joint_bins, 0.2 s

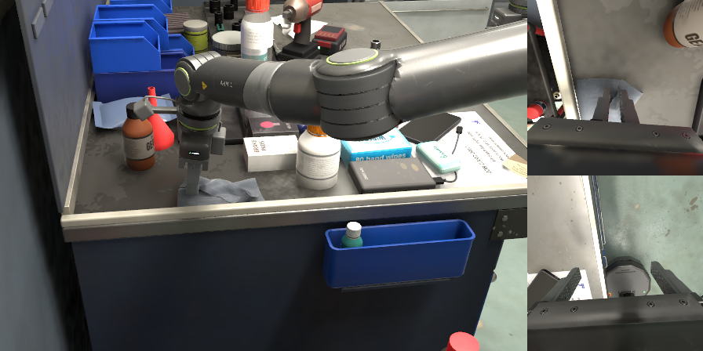R joints 60 -21 57 -5 -115 28, 596 65 992, 0 0 -100, 0 -100 0, 110. L joints -10 80 61 84 -68 50, 324 769 917, 10 10 -99, 98 -15 9, 15. Torso joints 761. Camera -534 794 1496, 82 -14 -55, -15 -99 3

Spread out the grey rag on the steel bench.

128 128 128 128 128 128 255 132 126 127 125 125 128 22 128
